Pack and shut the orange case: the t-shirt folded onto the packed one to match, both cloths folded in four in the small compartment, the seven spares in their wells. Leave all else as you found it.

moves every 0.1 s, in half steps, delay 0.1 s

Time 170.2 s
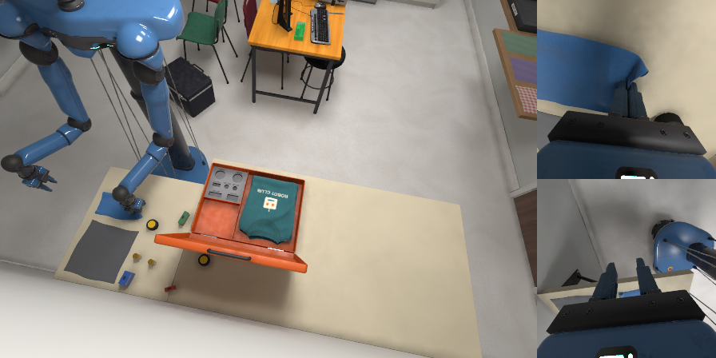C564 R245810381500600500516500599035e280770451 L345840364495600501599505484005e385770433

L494480502499500498495
L492480503
L488478501
L484476502500500497500
L481474504
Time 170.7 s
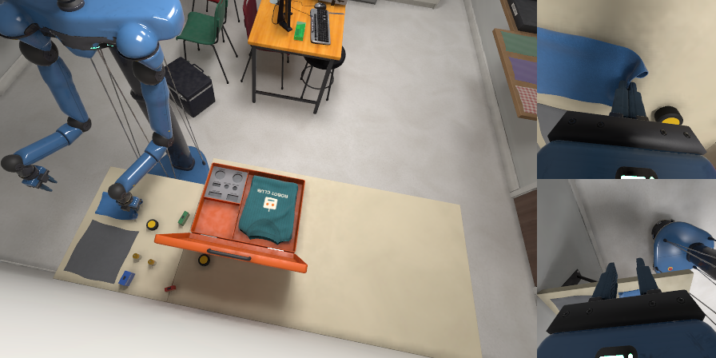C564 R246810381500600500516500599035e280770451 L342834364496600501599504484003e384770433

L476472505500500497500
L474472504500500497500
L466474505499500496500
L460476507499500496500
L456478507498500494500
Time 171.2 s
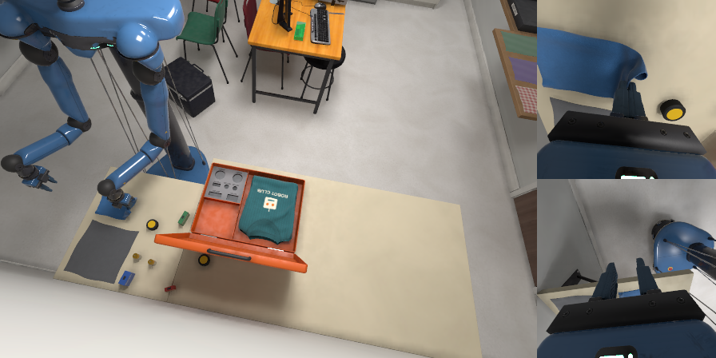C564 R246810381500600500516500599035e280770451 L336827365499600500599501484003e381769431

L451480508498500494500
L448484510500502493500
L445488510500502493500
L445494510500500493500
L445500510498500494500
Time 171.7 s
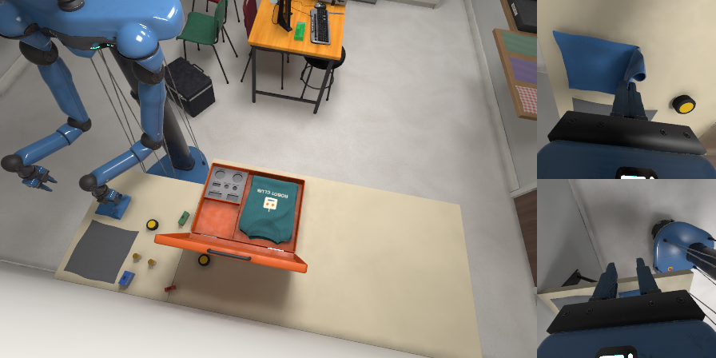C564 R246810381500600500516500599035e280770451 L320822368507600499598493483003e370765426

L447504509498500494500
L451508508498500494500
L454512509499500496500
L459516508499500496500
L465520506499500496500
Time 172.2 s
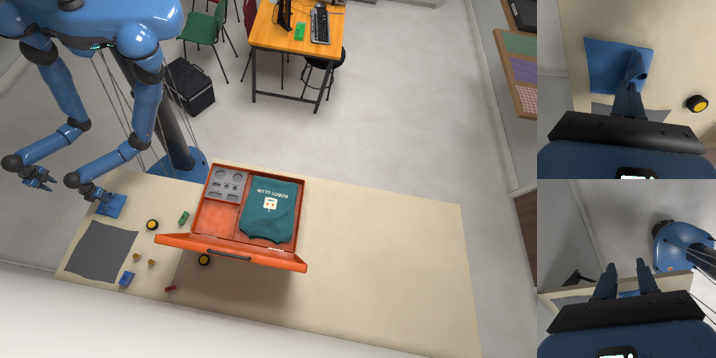C564 R246810381500600500516500599035e280770451 L307825370513599498598487484003e359760422

L470522507499500496500
L476520505
L480520502499500498500
L484520502
L490520503499500498500
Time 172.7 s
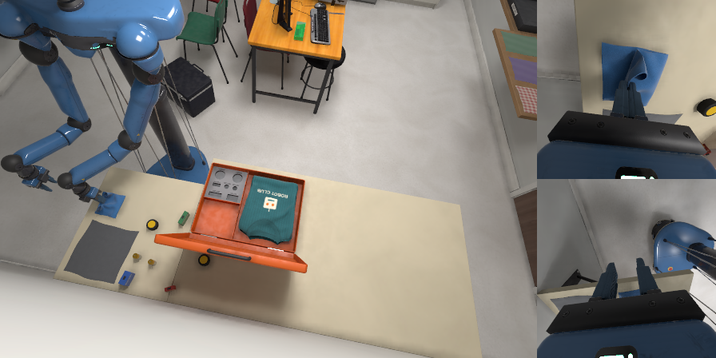C564 R246810381500600500516500599035e280770451 L299831372516599498597484484003e352755420

L491518501
L494518502
L494516502
L497514502
L498514501
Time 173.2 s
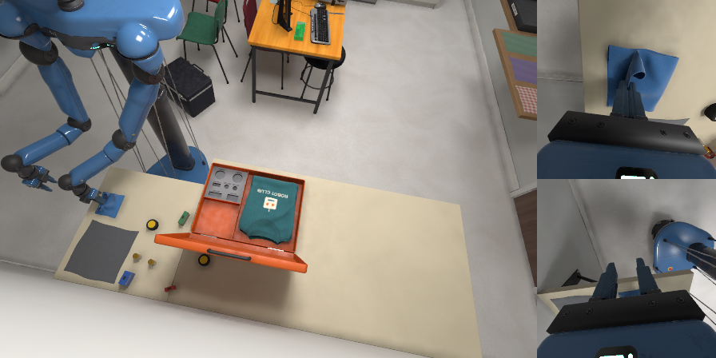C564 R246810381500600500516500599035e280770451 L297836372517599497597483484003e349752418

L500514500
L500508500
hold
hold
hold
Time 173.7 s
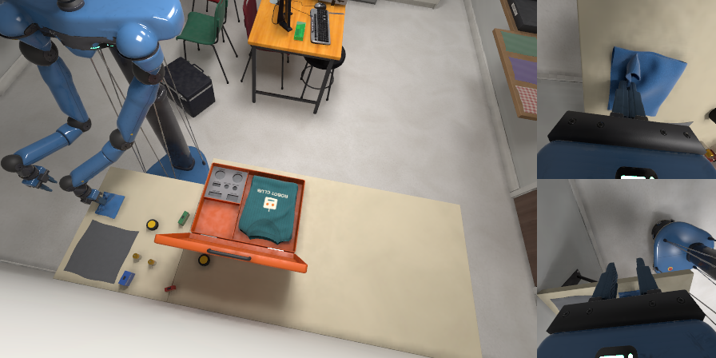C564 R246810381500600500516500599035e280770451 L297838372516599497597483484003e348752417

hold
L501500502500500497517
hold
L500500500500500500500
hold
hold
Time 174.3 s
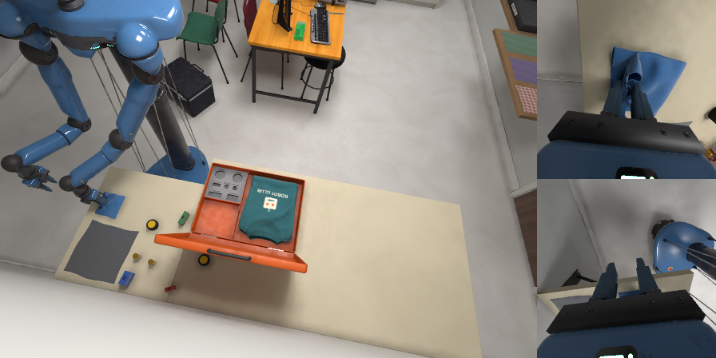C564 R245810381500600500516500599035e280770451 L297838372517598497597483484020e347751417

hold
hold
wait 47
L496498501
L487498502
L478500504
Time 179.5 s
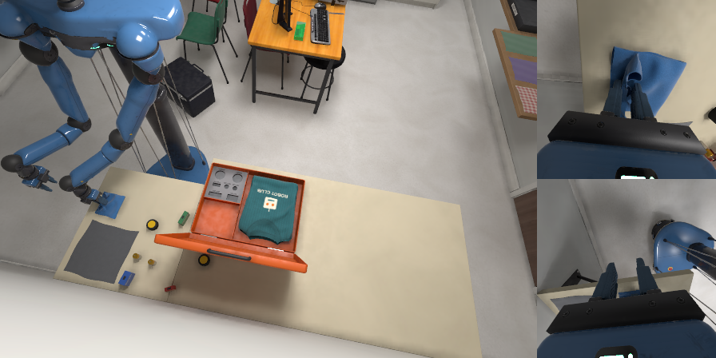C564 R246810381500600500516500599035e280770451 L297838372517598497597483484020e347751417

L475500503
L475498503
L474498504
L481494504
L491486501
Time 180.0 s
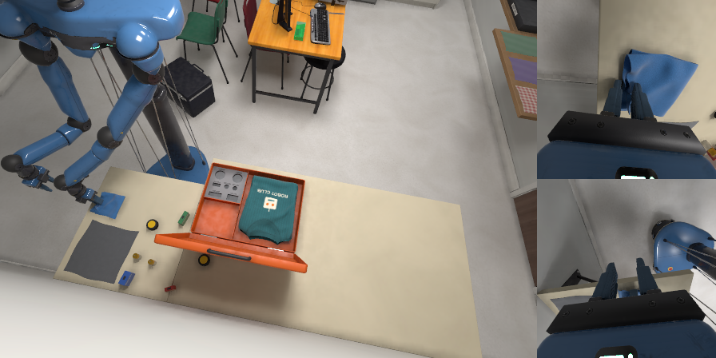C564 R245810381500600500516500599035e280770451 L290838373517598497597483484020e337741413

L500478500500500503504
L503472500
L506470501502500503507
L504470499501500504500
L509474499501500504510
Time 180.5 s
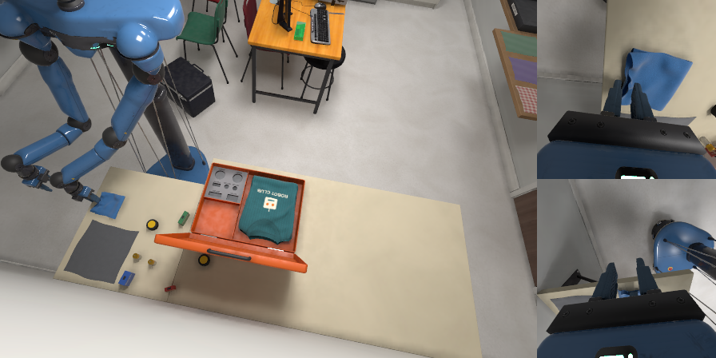C564 R246810381500600500516500599035e280770451 L289832373515599498598485484020e343748417

L516480498501500509500
L528484494502500513504
L544488493503500515500
L556490492502500513500
L563492489502500513500
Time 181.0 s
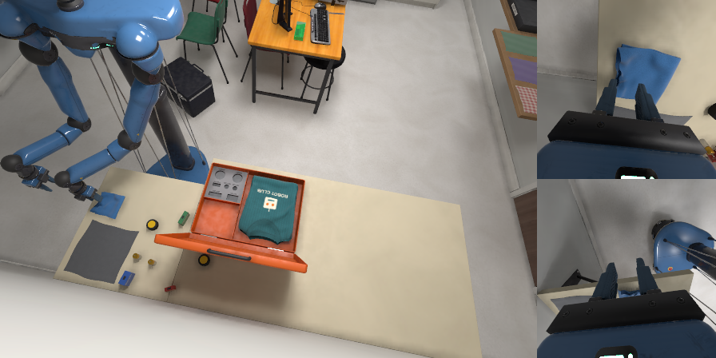C564 R245810381500600500516500599035e280770451 L297826372504600499599496484034e359760422

L562494490503500510504
L557498490501500509500
L550500491500500507500
L544500493502500506500
L531498495
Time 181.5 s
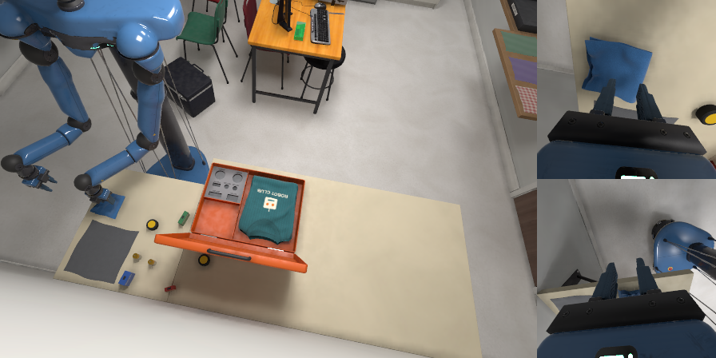C564 R246810381500600500516500599035e280770451 L313825369494600501598506484038e372766427

hold
L502500499500500500500
hold
hold
L500508500
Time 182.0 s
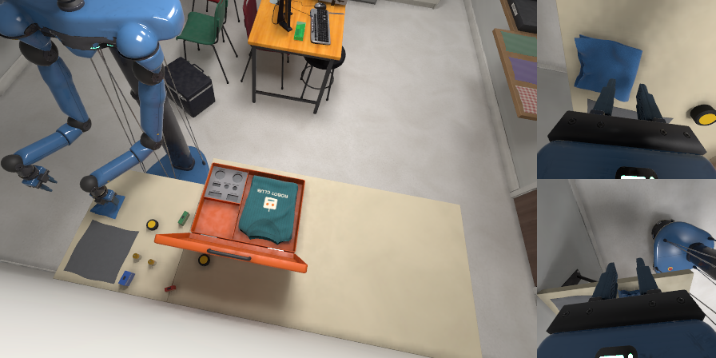C564 R246810381500600500516500599035e280770451 L316825369493600501598507484038e373766427

L503520500
L503532500
L501540502
L500542500
L500540500
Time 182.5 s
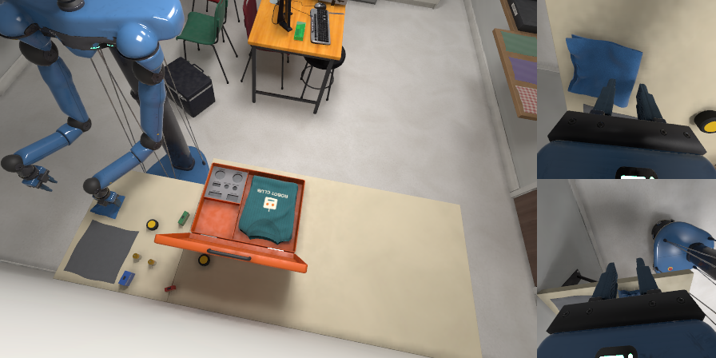C564 R246810381500600500516500599035e280770451 L316833369493600502598507484038e373766427

L500534500
L501524502
L501512502
hold
hold
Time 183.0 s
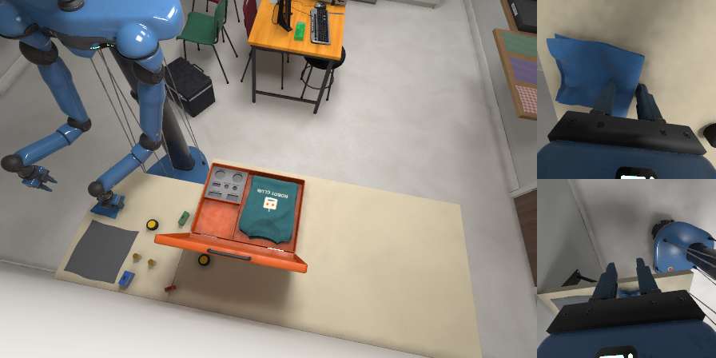C564 R246810381500600500516500599035e280770451 L316840369493600501598507484038e372766427

hold
L500500500
L500504500
L500506500
L500506500
L498504501
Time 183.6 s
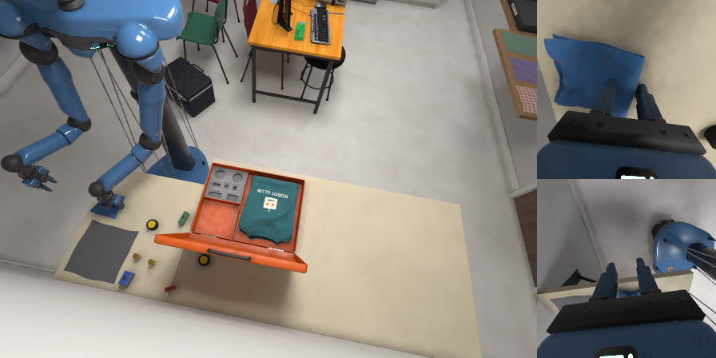C564 R246810381500600500516500599035e280770451 L316841369493600501598507484038e372766426

L498506501
L500506500
L500508500
L500506500500500500497
L498506501
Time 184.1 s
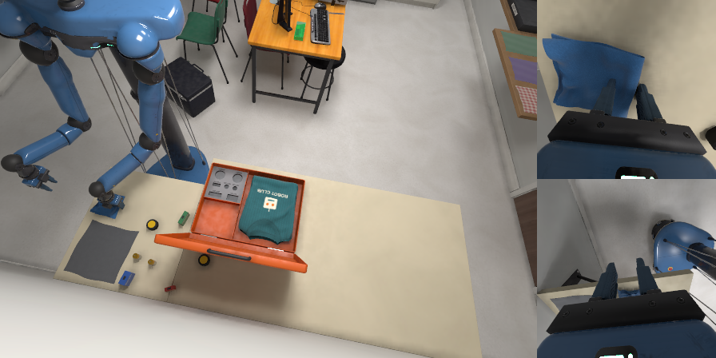C564 R246810382500600500516500599035e280770451 L316841369493600501598507484038e372766426

L498506501500500500493
L496506501
L498504501500500500494
L498506501
L500506503500500500497
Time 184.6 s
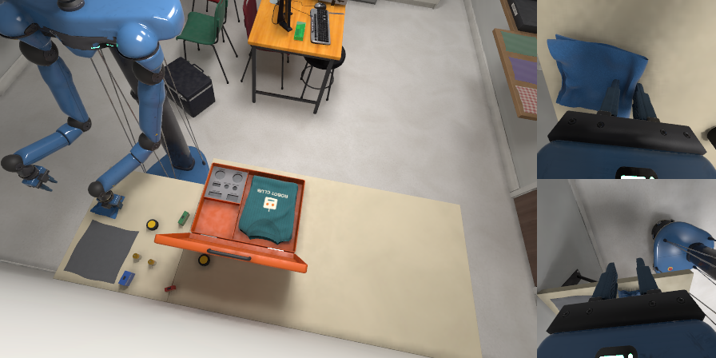C564 R245810382500600500516500599035e280770451 L315841369493600501598507484026e371766426

L500506503
L500506503502500499495
hold
L498508501502500499496
hold
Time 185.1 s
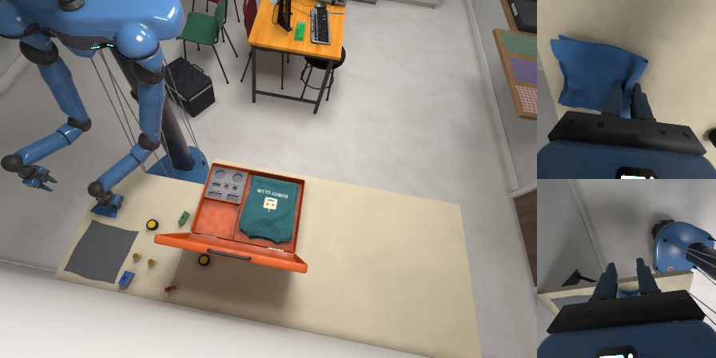C564 R246810382500600500516500599035e280770451 L314841369493600501598508484016e371765426

L497506502499500498492
L492506503499500498492
L492508503502500499494
L495508504502500499494
L498506504500500500494
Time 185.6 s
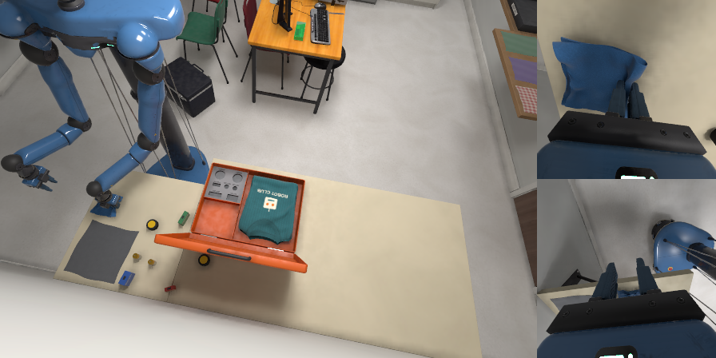C564 R246810382500600500516500599035e280770451 L313841369493600501598507484011e370765425

L500506503
hold
hold
L504496502
L506484501
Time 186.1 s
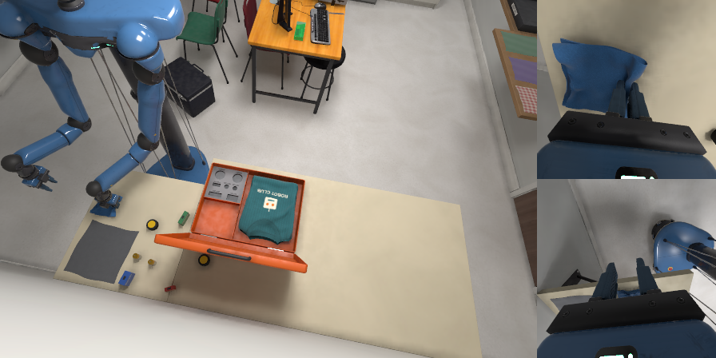C564 R246810382500600500516500599035e280770451 L313841369493600501598507484011e371765426

L504476499
L507472500
L510470500
L510470500
L510468497
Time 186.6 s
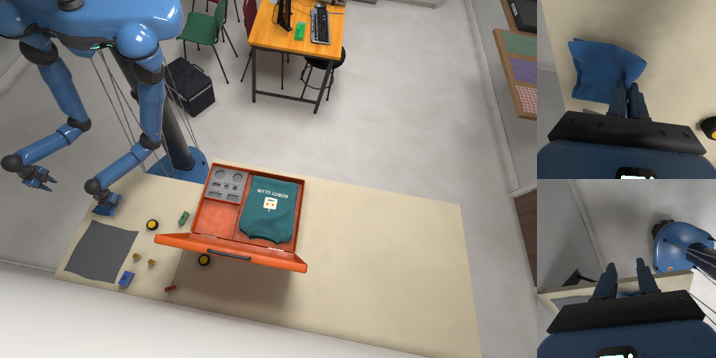C564 R246810381500600500516500599035e280770451 L315833369493600501598507484010e373766427

L512468496
L515466497
L516464498
L520460498497498500500
L525456497494498502500
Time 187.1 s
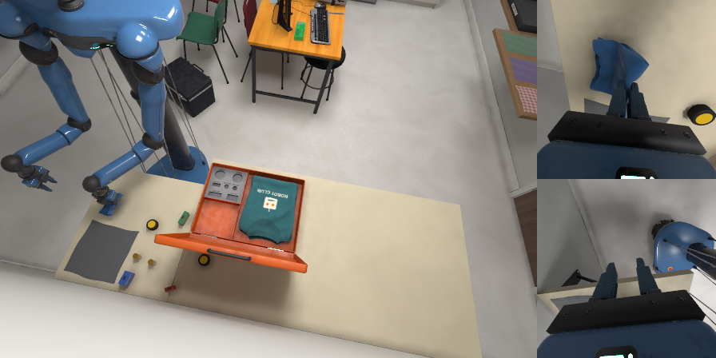C564 R245810381500600500516500599035e280770451 L319824368493600501598507484010e375767428

L530452498494500502500
L533450498496500501500
L536448496494500502500
L544450495494500502500
L546452496494500502500
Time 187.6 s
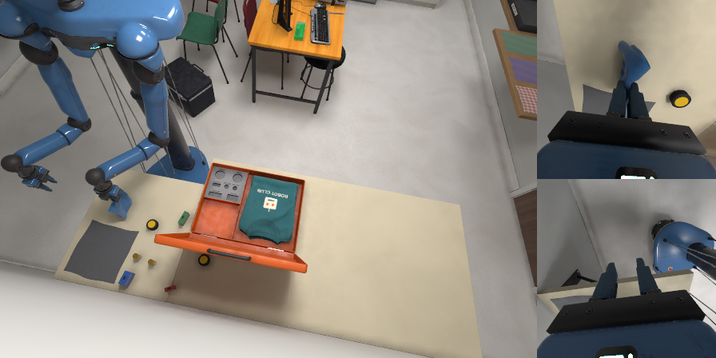C564 R246810381500600500516500599035e280770451 L328810367490599494598509484010e380769433

L551456495493500500500
L554466496493500500500
L556474496494500499500
L561478495494498499500
L565482495494498499500
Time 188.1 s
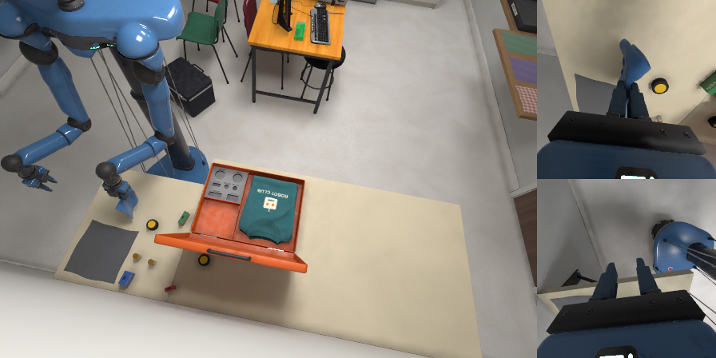C564 R246810381500600500516500599035e280770451 L344800366489599488598508483010e387771438

L570484494494500499500
L574484493
L577484494494500499500
L578486495
L578490495496498498500
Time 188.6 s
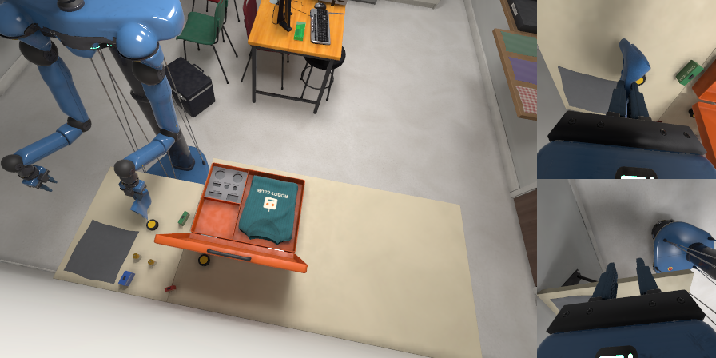C564 R246810381500600500516500599035e280770451 L363796365489598483598508483010e392772443

L577492494494498499500
L574492493494500499500
L571496493496500498500
L566498492
L563498491497500500500
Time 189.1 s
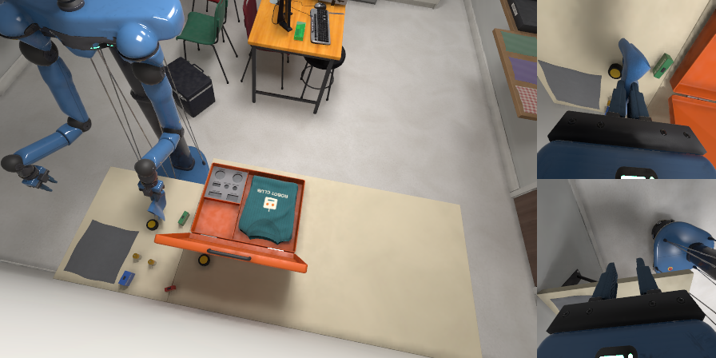C564 R246810381500600500516500599035e280770451 L385794363490597480598507483010e394772446

L560500494
L556504496
L551504495
L548504495
L545506494
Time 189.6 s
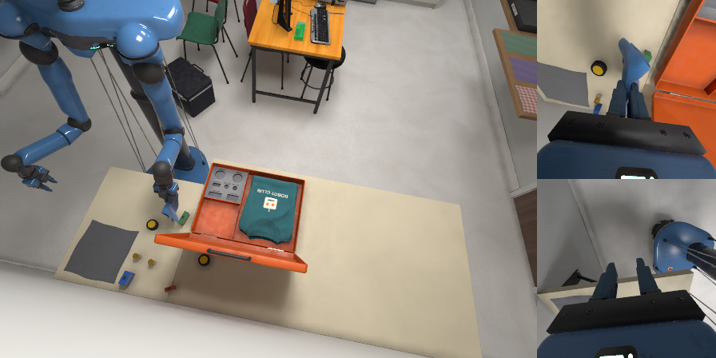C564 R246810381500600500516500599035e280770451 L400795361489597479598507483010e396772445

L542506494
L539506496501500502500
L536506496
L534506495
L530506498
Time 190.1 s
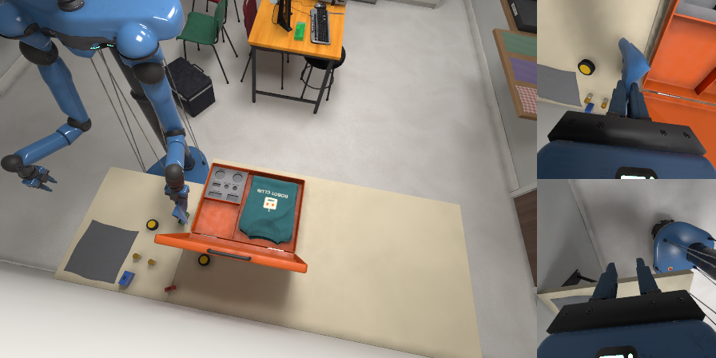C564 R246810381500600500516500599035e280770451 L411797360488597479598508483010e397772442

L529508499
L528506497
L526506496
L525506497
hold
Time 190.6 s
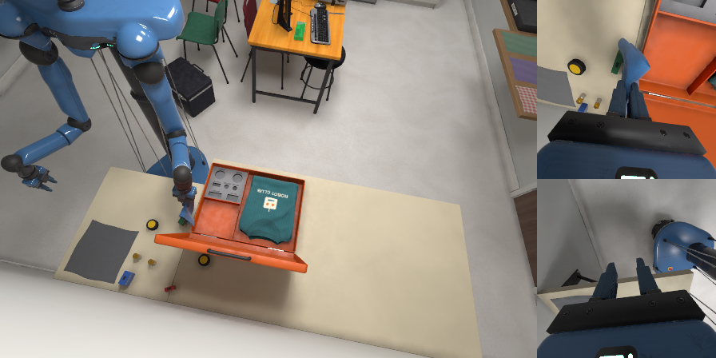C564 R246810381500600500516500599035e280770451 L419799359488597479598508483010e399772441

L504500499
hold
hold
hold
hold
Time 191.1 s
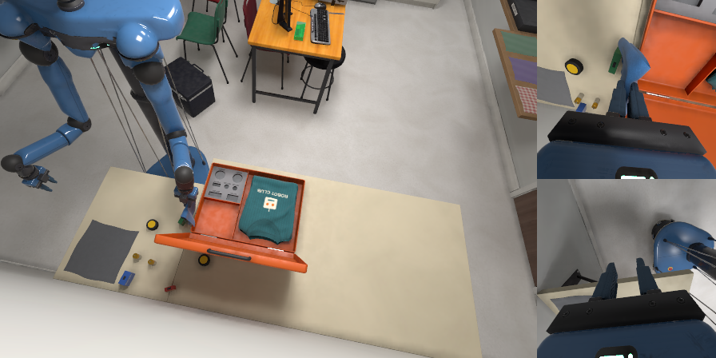C564 R246810381500600500516500599035e280770451 L419799359489597479598508483010e399772440

hold
hold
hold
hold
hold
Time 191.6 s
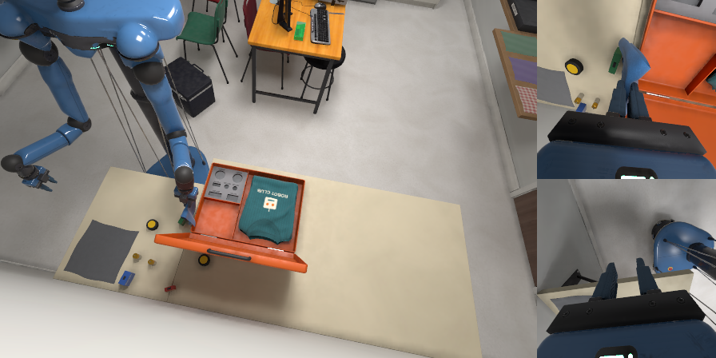C564 R246810381500600500516500599035e280770451 L419799359489597479598508483010e399772440

hold
hold
hold
hold
hold
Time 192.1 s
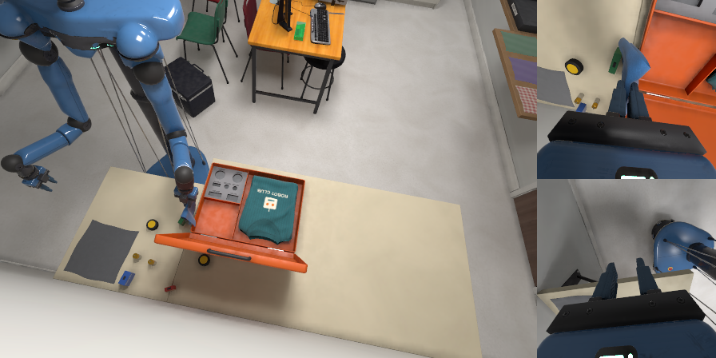C564 R246810381500600500516500599035e280770451 L419799359489597479598508483010e399772440

hold
hold
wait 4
L506502501501500502500
L512506499
L513506498503500500500
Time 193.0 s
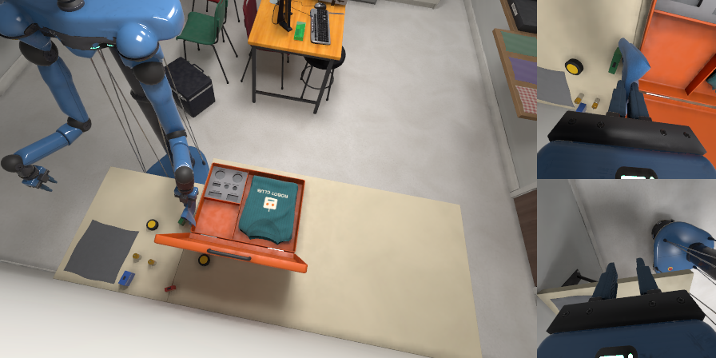C564 R246810381500600500516500599035e280770451 L420799359488597479598508483010e399772440

L515506497503500500500
L518508497504500502500
L518510497504500502500
L519512499504500502500
L520512498504500502500
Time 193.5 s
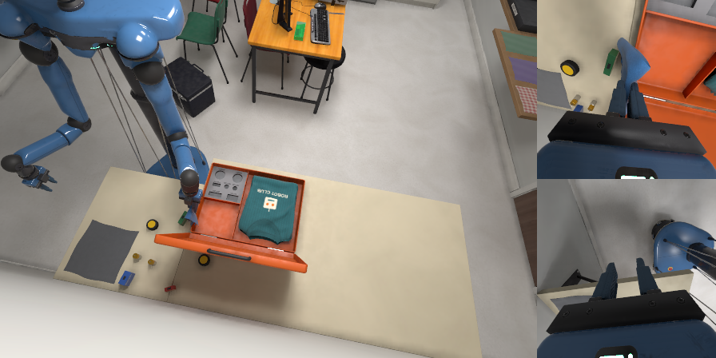C564 R246810381500600500516500599035e280770451 L424802358486598483598511483010e402771437

L524514495504500502500
L524516495506500501500
L525518497506500501500
L528520497506500501500
L529524496507500503500
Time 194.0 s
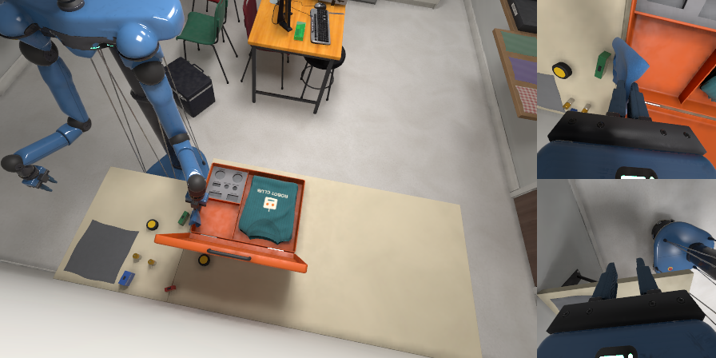C564 R246810381500600500516500599035e280770451 L431807357484598488598514483010e405770432

L529524496508500504500
L529526496508502504500
L531528495507502503500
L531530495507500503500
L531530495507500503500
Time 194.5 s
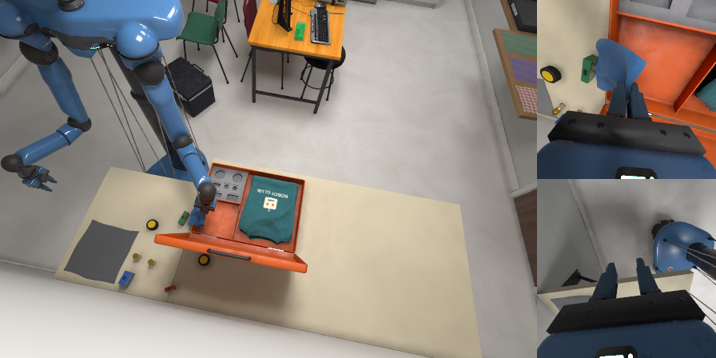C564 R246810381500600500516500599035e280770451 L439814356481598495597518483010e410767426

L529530496508500504500
L529528496507500503500
L528528494507500503500
L528528494507500503500
L526526496506502501500
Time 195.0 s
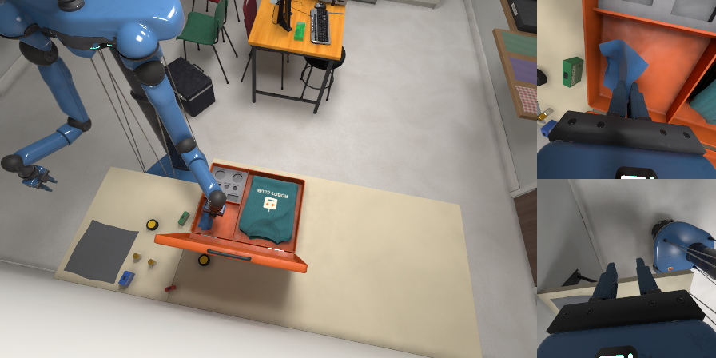C564 R246810381500600500516500599035e280770451 L448823354477597502596523485010e417763419

L523526498503500500500
L520526498
L519524499500500500500
L516520498
L513520498500500500500
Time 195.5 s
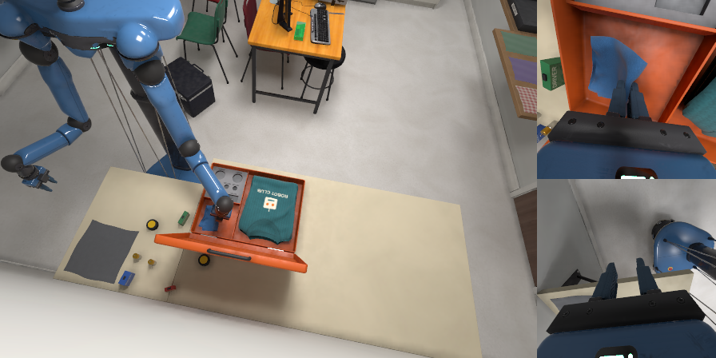C564 R246810381500600500516500599035e280770451 L454830354476597504596524485010e422760415

L513518498
L513516498
L509516499501500502500
L509514499
L509512499
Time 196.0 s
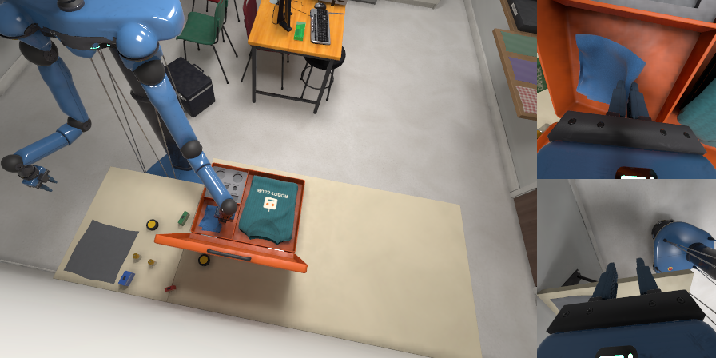C564 R246810381500600500516500599035e280770451 L457835353475597505595526485010e425757411

L507512500
L504506499
hold
hold
hold
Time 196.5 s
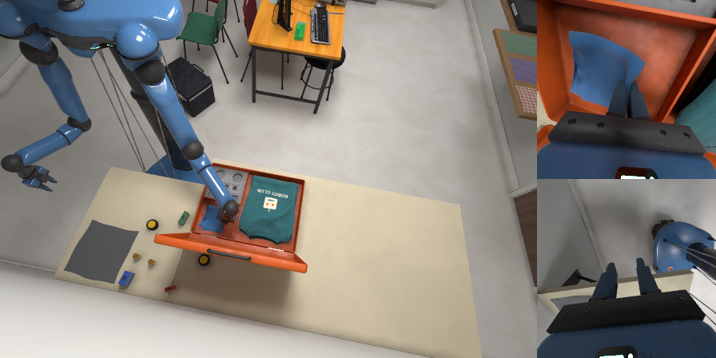C564 R246810381500600500516500599035e280770451 L458837353475597505596525485010e426756411

L500500500498500501516
hold
hold
hold
hold
hold
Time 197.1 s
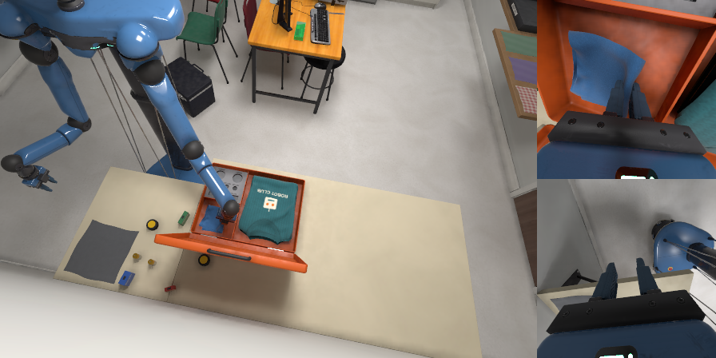C564 R246810381500600500516500599035e280770451 L458837353475597504595526485027e426756411

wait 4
L503498500
L507498500
L512498499
L512496499
L513496498
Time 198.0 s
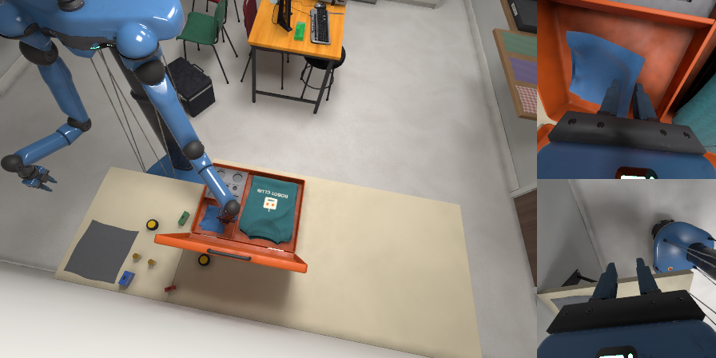C564 R246810381500600500516500599035e280770451 L459837353474597504595526485026e427756410

L513496498
L509488499499502498500
L500476500498504497500
L494460499495506494500
L491444501494508492500
